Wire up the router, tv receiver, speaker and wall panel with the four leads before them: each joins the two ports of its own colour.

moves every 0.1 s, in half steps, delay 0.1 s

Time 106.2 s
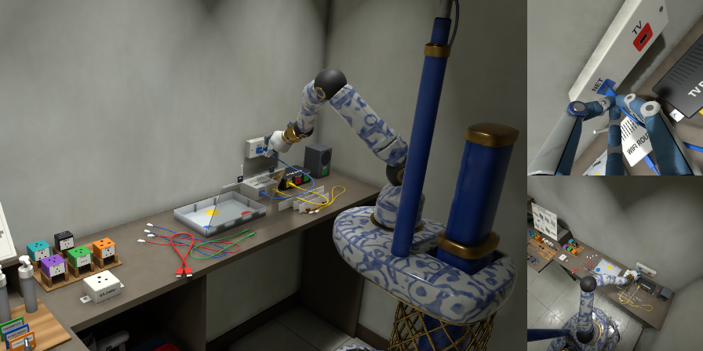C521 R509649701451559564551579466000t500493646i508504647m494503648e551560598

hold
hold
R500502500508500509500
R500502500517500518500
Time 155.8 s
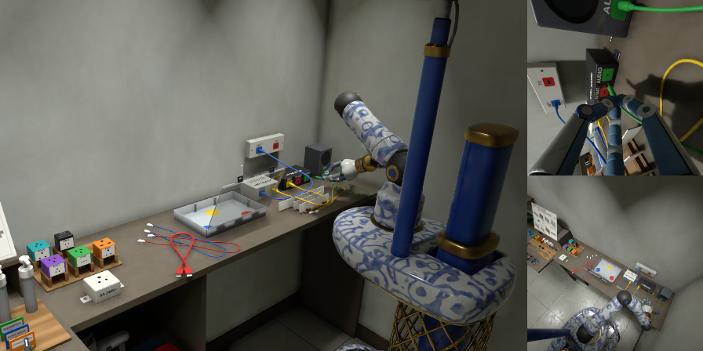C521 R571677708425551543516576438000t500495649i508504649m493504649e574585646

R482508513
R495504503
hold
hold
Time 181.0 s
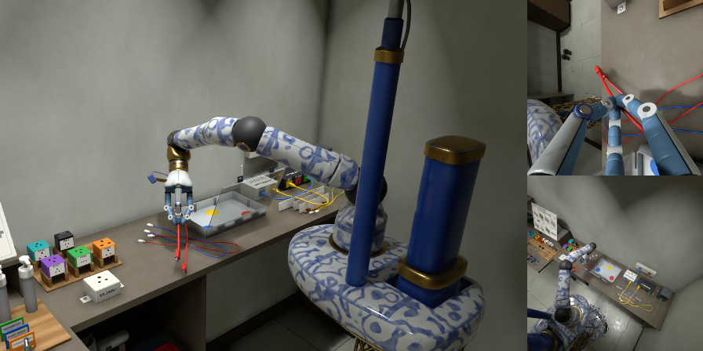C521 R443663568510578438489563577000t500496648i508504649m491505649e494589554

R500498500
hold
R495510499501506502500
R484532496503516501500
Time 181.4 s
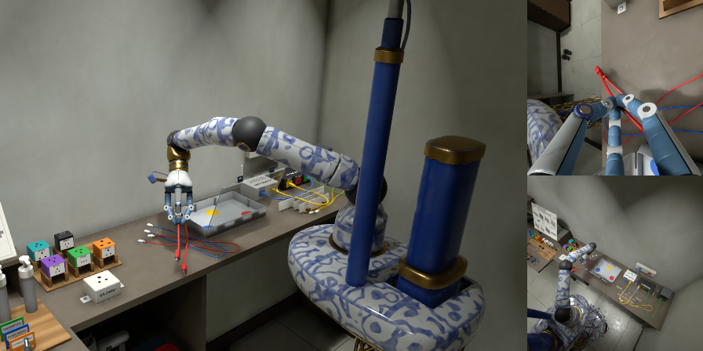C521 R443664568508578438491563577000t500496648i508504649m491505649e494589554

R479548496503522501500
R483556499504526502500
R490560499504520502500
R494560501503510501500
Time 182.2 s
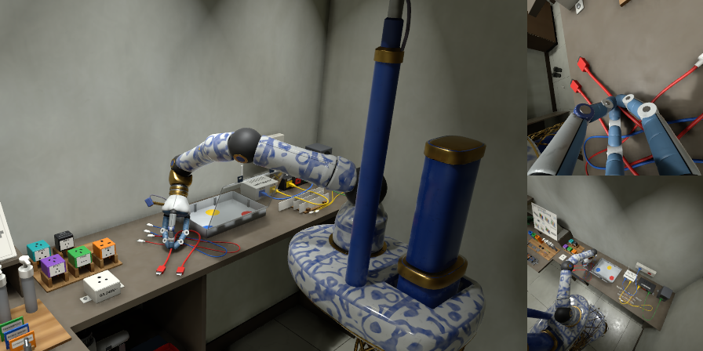C521 R438685568497580440504560580000t500496648i508504649m491505649e492598554

Rt500488499i506504497m495503497
Rt500485499i509506498m492505498
R500500500t500484500i509507498m492506498
Rt500493500i507505500m494504500
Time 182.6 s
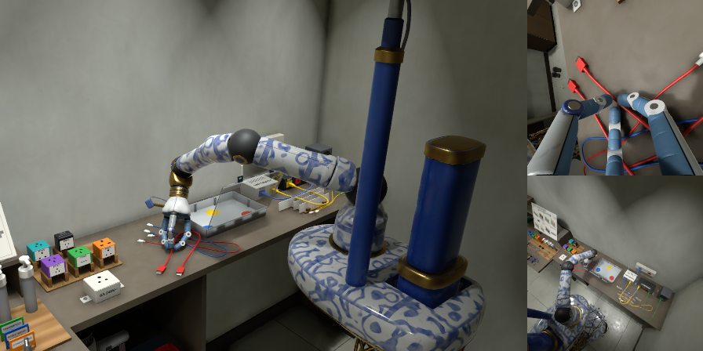C521 R438685568497580440504560580019t500482646i515508646m485508646e492598554

Ri503502500
Rm499500501
R500498500
hold
R500496500
hold
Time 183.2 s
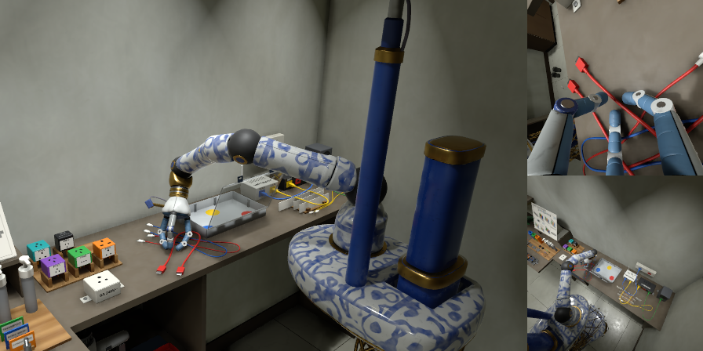C521 R438685568497580440504560580025t500480646i518510646m482510647e492598554

R500496500
R500490500
R504480495t500501500m501500499
R510466489500498500500t500503499i496498499m506497498
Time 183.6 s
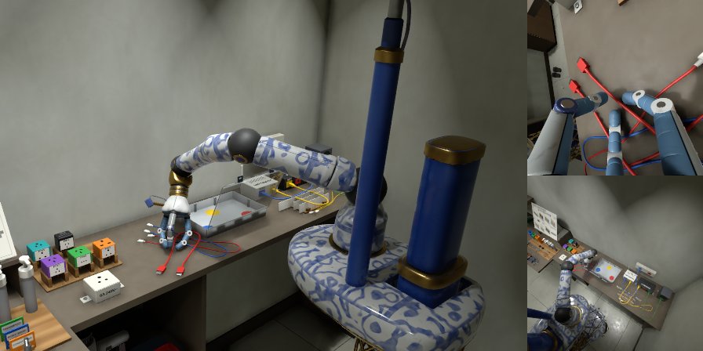C521 R438684568497580440504560580025t500480646i518510646m482510647e492596553

R519462477496490500500t500502500i499499500m503499499e502476480
R528470465490480499500t500501500
R533480457489474497500t500504499i496497498m504497498
R536490455489474497500t500499500i501500500m499500500
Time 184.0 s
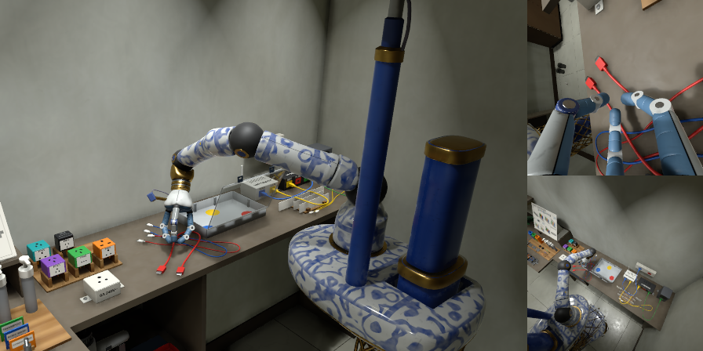C521 R443677562503577436496564577020t500482646i516509646m486508646e493591549

R535500458490476499500t500503499i497498499m503498499
R526508466491480501500t500499501i501501502m498502502
R517510478495488499500t500501500i499500500m501500500
Rt500504499i495498498m505497498
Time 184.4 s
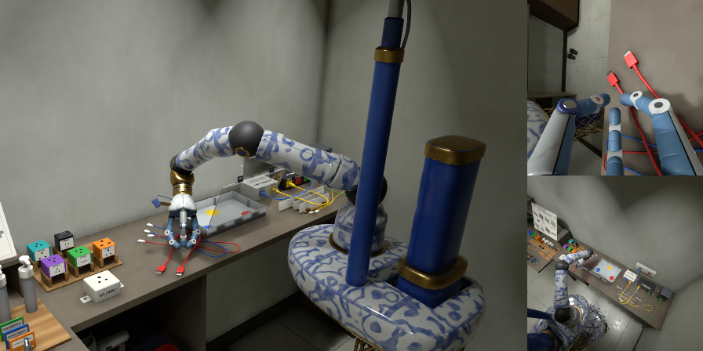C521 R450677553514573433484569571017t500483646i515508646m487508646e493591546

R502500499499498498500t500500501i500500501m498501501
R500500500t500499501
hold
R499506491500502500500t500496500i503502500m496502500
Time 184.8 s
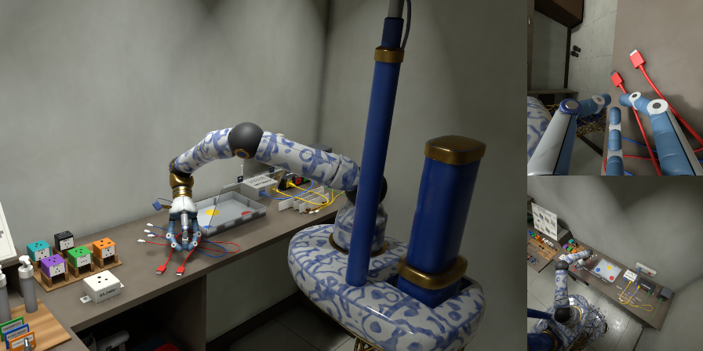C521 R451677553516572432484569570016t500484647i514508647m486508646e492591546

R498516473500506500500t500497500m497501500
R497522464500508500500i502501500m498501500
R497526467500506500500
R498526478
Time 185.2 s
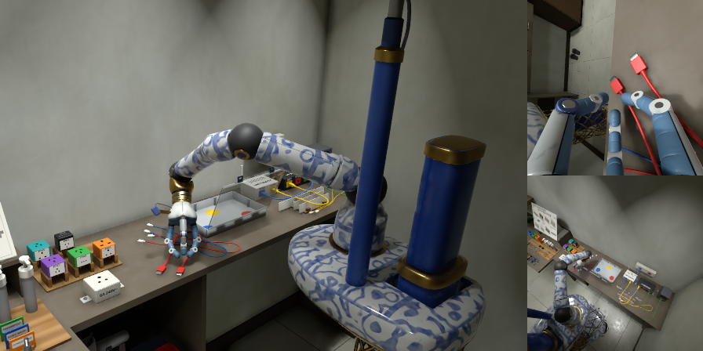C521 R450681547513572432487569571022t500481647i516510646m483509646e492591543

R500524488
R500520496
R500518500
R501512502
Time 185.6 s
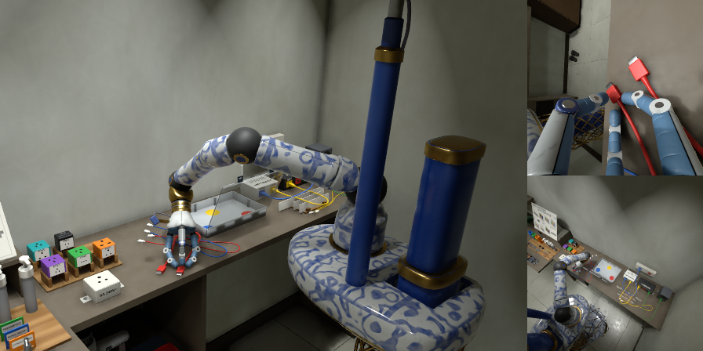C521 R450686545512572432487570571022t500481647i516509646m483509646e491594543

R502508499
Ri500504501m500504501
Ri500505501m499505502
Ri500506501m499506502
Rt500505500i496502501m504502501
Ri496501501m504501501
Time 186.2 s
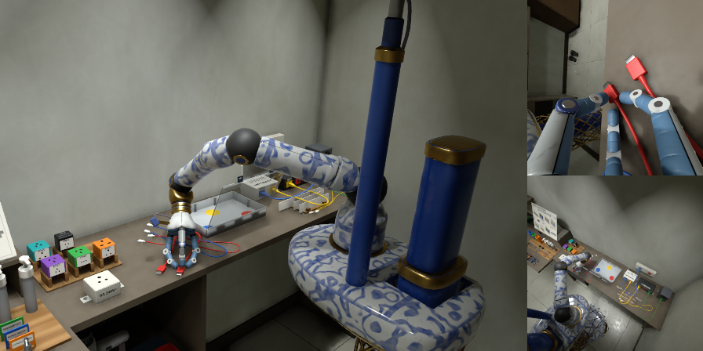C521 R450687545512572432487569571020t500481647i516506646m484506646e491594543

R501504497t500505500i496501501
Rt500505500i496501501m504501501
Rt500505500i496500501m504501501
Rt500505500i495500501m504500501
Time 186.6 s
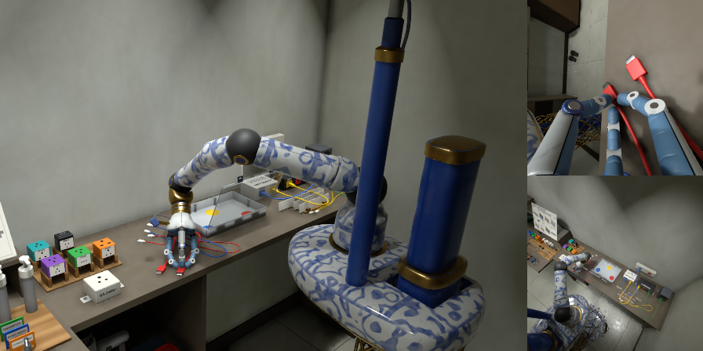C521 R450687545512572432487569571008t500488647i512504646m488504646e491594543

Rt500505500i495500501m505500501
Ri499502500m505500500
Rt500500499m506499500
Rm507498499
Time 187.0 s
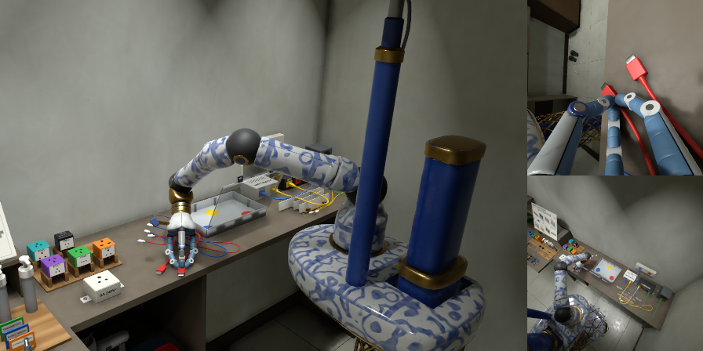C521 R450687545512572432487569571003t500491647i510504647m491503647e491594543

hold
Rm507498499
Rt500502499i496501499m505499498
R500504500t500505498i492499497m508497495
Rt500508497i489497495m511496493
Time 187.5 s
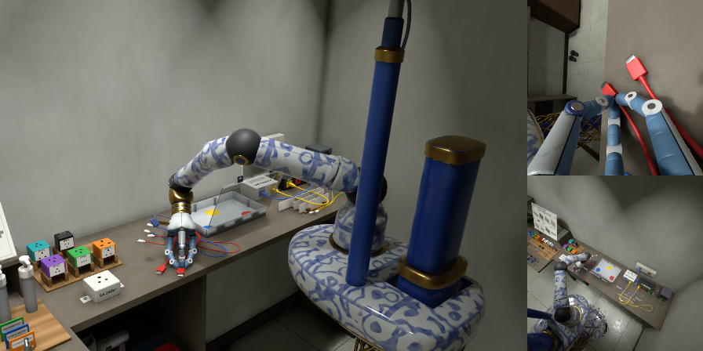C521 R450687545512572432487569571003t500489647i511503647m494501648e491594543

Rt500507497i490498496m510497494
Ri490498495m511496494
R502504499i491498496m510497495
R502502499i490498495m511496494
R502498499t500505497i492499496m509497495
R502494499t500506497m510497495
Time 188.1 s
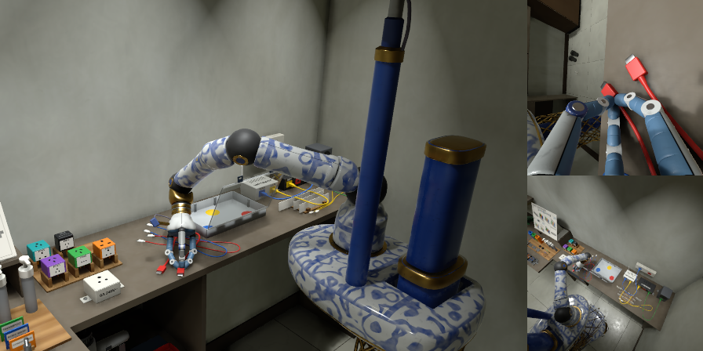C521 R450687545512572432487570571001t500491646i510503646m494501647e491594543

R500490500t500506497i491497495m511496494
R500484500e502494492
R500480500
R500476500
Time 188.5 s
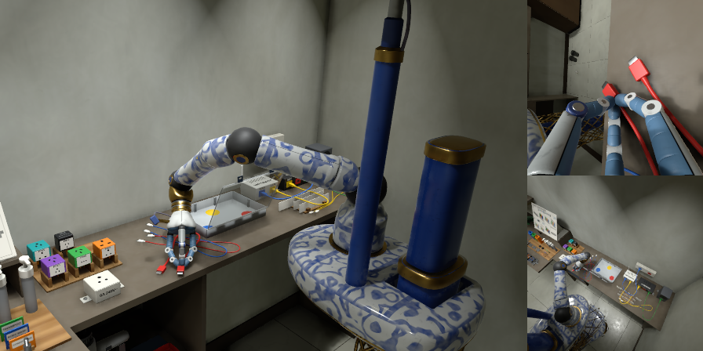C521 R450684545512572432487569571001t500492646i510503646m494502647e492593541

R501472502
R501476502
hold
hold
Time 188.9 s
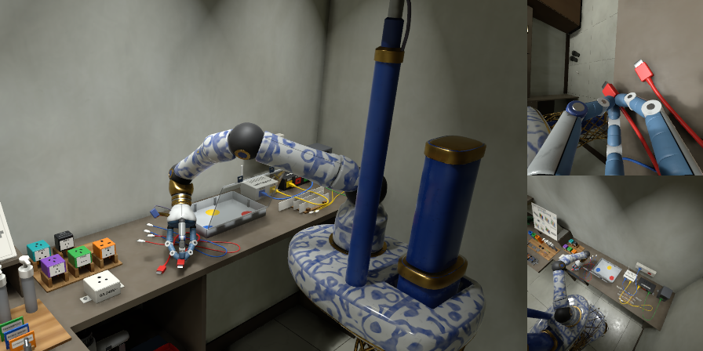C521 R450680545512572432487569571001t500492646i510503646m494502647e493590541

hold
R499464498493502500500
R495428496488506500500
R494410494484506500500
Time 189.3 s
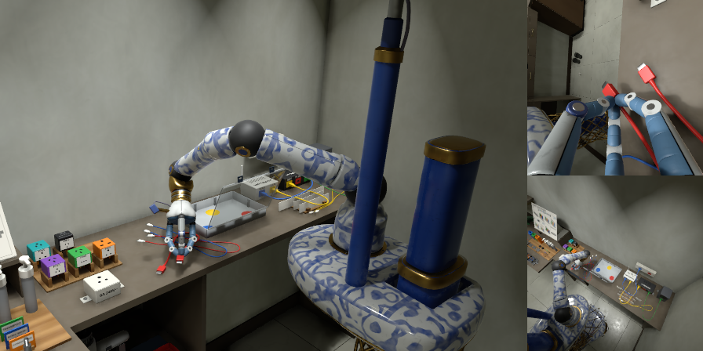C521 R449672544511569428489572568001t500492646i510503646m494502647e494586542

R491400493481506500500
R489398493483504499500e524454525
R489398493485502498500e526456531
R487398494485500498500e525462534
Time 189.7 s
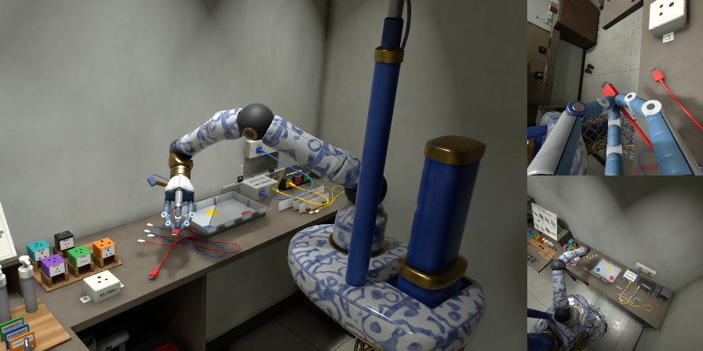C521 R447649542509560420491580559001t500492646i510503646m494502647e499575547

R485400495483498499500e524470544
R485402498476496498500e520486560
R485404498468494498500e515504568
R484410500464496498500e511516568
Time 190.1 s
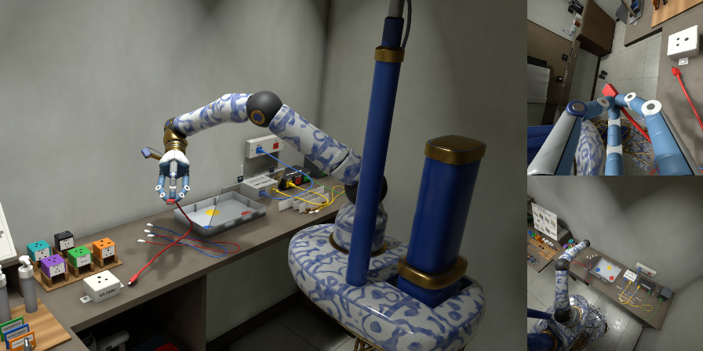C521 R443627541512545412491589544001t500492646i510503646m494502647e504572559

R486414499462498499500e510520567
R486412499461502500500e513518560
R485408502465506500500e517510552
R486402504472512500500e528490544
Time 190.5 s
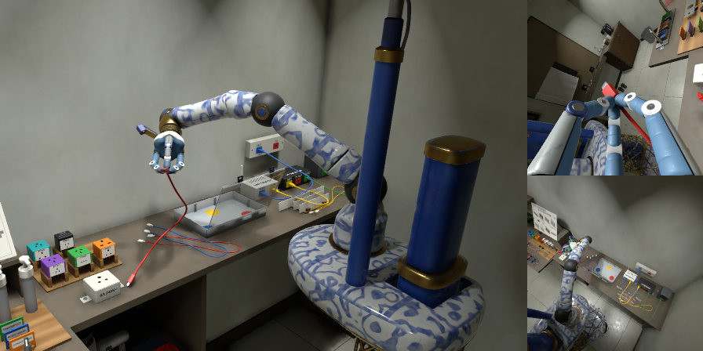C521 R440606541511520403492598520001t500492646i510503646m494502647e507575572

R490400503481520500500e539460523
R493404504490530499500
R495414508497536499500
R498422513500538500500
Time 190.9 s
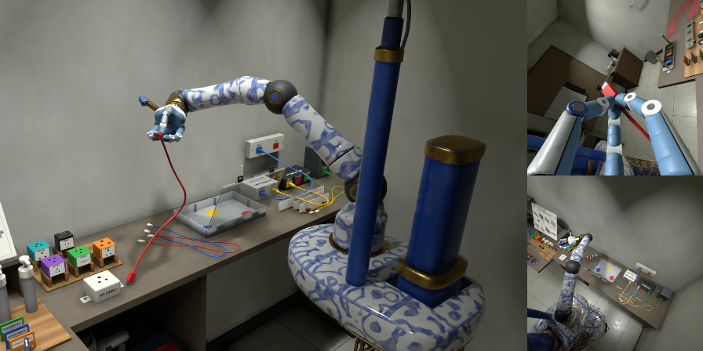C521 R437585542491512401495599513001t500492646i510503646m494502647e518562574

R500430516500538500500
R502434520497538499500
R505434527497536499500
R506430538498536501500
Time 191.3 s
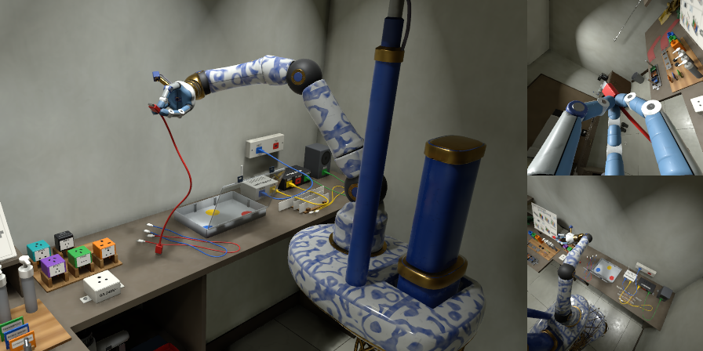C521 R437570547464512408499599513001t500492646i510503646m494502647e532549569

R505426548498534501500t500504498i492498496m510496495
R507424559497528499500t500502499i494499498m507498497
R506424569496522500500i495499498
R512430574497516502500
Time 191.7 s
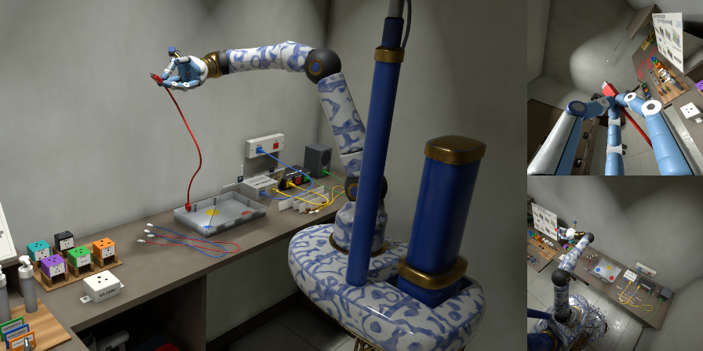C521 R438554560444510418502599511001t500492646i510504647m494502648e541543567

R517434579499512503500t500503499i494498497m508497496
R521440581498512501500i493498496m509496495
R526446582497512502500t500504498i492497496
R534452584497512502500t500505498i491497496m510495494
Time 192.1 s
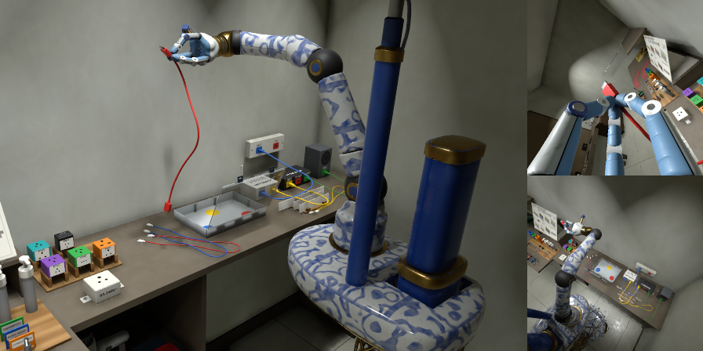C521 R442540578437509423502599510001t500492646i510504647m494502648e542545572

R540458586498514504500t500506497i490496495m511495493
R544464585496516505500
R549468582495518503500
R557474583498522504500
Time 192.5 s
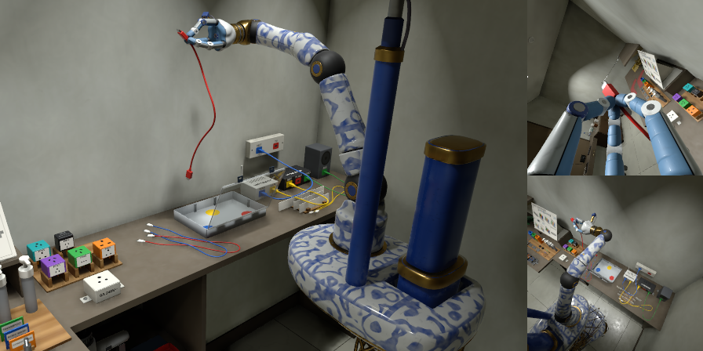C521 R452532597427506431501600507000t500492646i509503646m494502647e546546577

R560480581498524504500
R562484577498524504500
R567490577498526504500t500504498i492497496m510495495
R569492573499528503500m509496495
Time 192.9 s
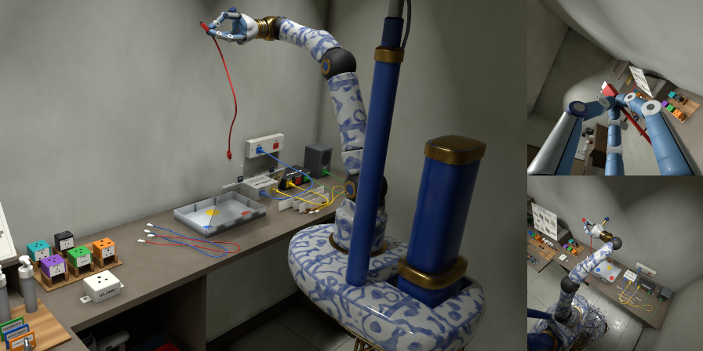C521 R464528613417503444499600506000t500492646i509503646m494502647e552544578

R572496573499530503500t500502499i495499498m507497497
R573500571499528503500m508497496
R574502570500528500500m507497496
R575506567500528500500i494498497m508497496
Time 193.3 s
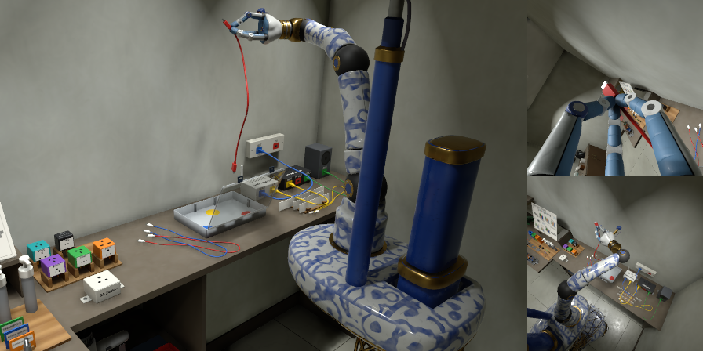C521 R482528632406501467499600506001t500492646i510504647m493503648e562541575

R577506566500528500500
R576508564501528497500t500503499i493498497m509496496
R578512565500526496500m509496495
R579514562500524496500t500504498i492497496
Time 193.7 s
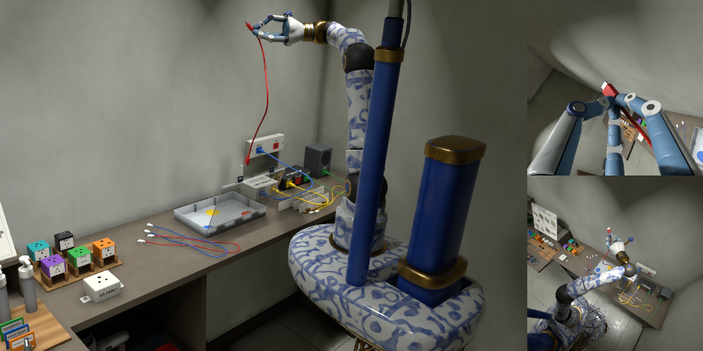C521 R499530647401503487502600506001t500492646i510504647m494503648e567540575

R579516562500524496500t500505497i491497495m510495494
R580518559499524494500i490496495m511495493
R579520558500522493500
R578520556499520491500t500505497m512494493
